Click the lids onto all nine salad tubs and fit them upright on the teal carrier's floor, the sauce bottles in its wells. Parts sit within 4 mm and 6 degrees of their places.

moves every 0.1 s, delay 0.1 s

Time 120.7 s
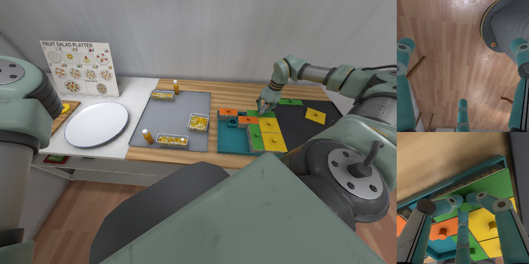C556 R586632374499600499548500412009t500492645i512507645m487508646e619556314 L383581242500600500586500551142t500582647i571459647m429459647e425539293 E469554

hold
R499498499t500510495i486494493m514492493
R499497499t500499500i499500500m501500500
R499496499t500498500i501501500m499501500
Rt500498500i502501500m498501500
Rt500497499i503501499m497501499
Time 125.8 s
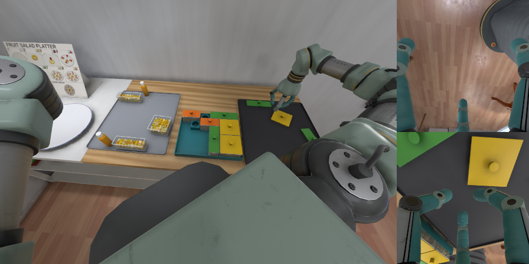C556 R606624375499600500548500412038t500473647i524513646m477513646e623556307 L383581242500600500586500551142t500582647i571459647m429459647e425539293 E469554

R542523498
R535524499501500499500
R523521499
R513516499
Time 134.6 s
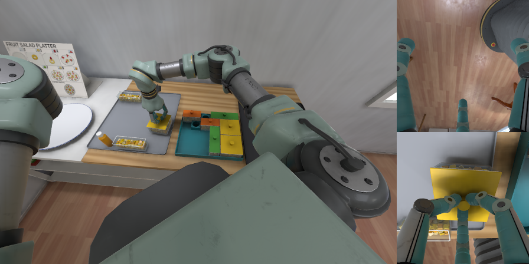C556 R452629359498600501578502438010t500489646i512507645m488507645e522557350 L383581242500600500586500551142t500582647i571459647m429459647e426538293 E469554

hold
hold
R502486498
R505474497
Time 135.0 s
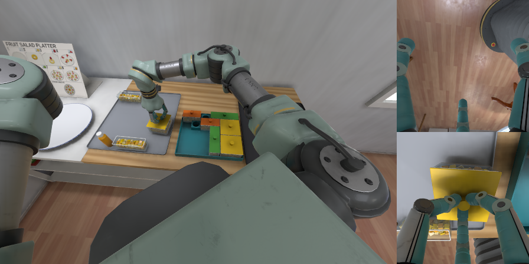C556 R452629359499600501578502437010t500489646i512507645m488507645e522557350 L383581242500600500586500551142t500582647i571459647m429459647e426538293 E469554

R516467494500499500500
R529470489
R545476484500497500500
R556481480500496500500
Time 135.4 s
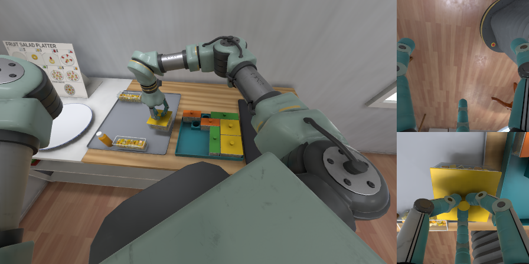C556 R456620358498600501579502438010t500489646i512507645m488507645e527551351 L383581242500600500586500551142t500582647i571459647m429459647e427538293 E469554

R562484479500496500500
R564487478500496500500
R564490477499496500500
R563493477499496499500
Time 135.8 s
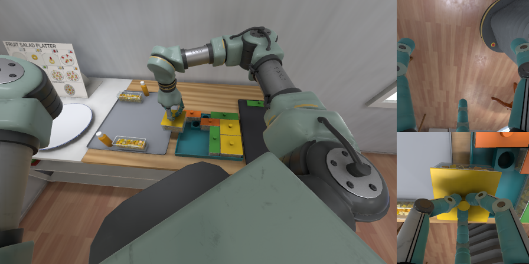C556 R476614351498600502581503442010t500489646i512507645m488507645e547547352 L383581242500600500586500551142t500582647i571459647m429459647e426538293 E469554

R557497479499496499500
R549501482500497499500
R535507487
R521511491
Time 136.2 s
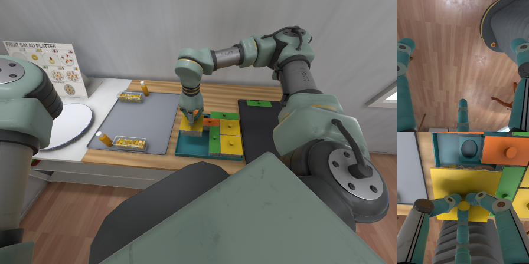C556 R498614343498600501584502446010t500489646i512507645m488507645e570547349 L383581242500600500586500551142t500582647i571459647m429459647e426538293 E469554

R509509495
hold
R500499499500499500500
hold
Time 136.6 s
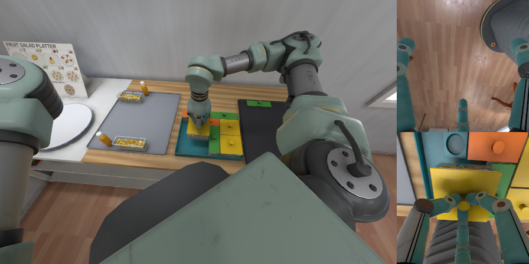C556 R502617342498600501584502446010t500489646i512507645m488507645e572549348 L383581242500600500586500551142t500582647i571459647m429459647e426538293 E469554

hold
R500504498
R500510498
R500516498
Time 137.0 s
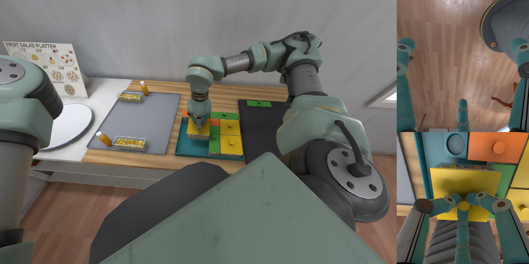C556 R502617342498600501585502447010t500489646i512507645m488507645e572549348 L383581242500600500586500551142t500582647i571459647m429459647e426538293 E469554

R499518499
R499518499
R500518499
R501517499
